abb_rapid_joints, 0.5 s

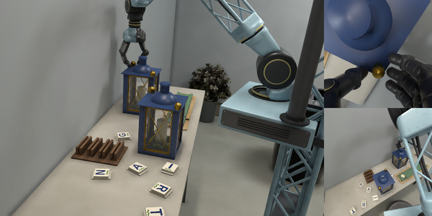R joints -16 43 -41 89 31 60 -77, 780 -135 233, 0 0 -100, 72 69 0, 35, tips 0 -32 176, 30 27 178, 0 27 178, -30 27 178. Torso joints 579. Camera -131 1209 651, 44 -81 -38, -87 -50 7
MoveAbsJ [-16.5,43.4,-41.4,89.0,31.5,59.8,-77.3], vmax, fine, tool0;
g_MoveTo 35.4;
Set_thumb [0.0,-31.5,175.7];
Set_index [30.3,27.2,177.8];
Set_middle [0.0,27.2,177.9];
Set_ring [-30.3,27.2,178.2];
Set_torso [579.4];

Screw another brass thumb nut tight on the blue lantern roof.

MoveAbsJ [-12.2,41.1,-34.1,88.9,25.6,57.9,-104.3], vmax, fine, tool0;
g_MoveTo 31.9;
Set_thumb [0.0,-29.9,175.6];
Set_index [30.3,27.4,178.8];
Set_middle [0.0,28.1,177.8];
Set_ring [-30.3,28.2,178.2];
